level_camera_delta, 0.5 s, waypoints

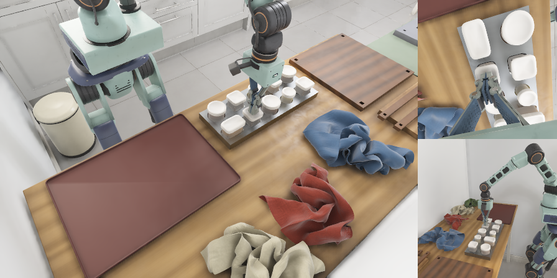R 149 593 592, 1 100 -1, -60 1 80, 0. Base. Camera 669, 2 78 62, 100 -2 0

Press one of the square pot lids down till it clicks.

R477486482500488501500 B500500500
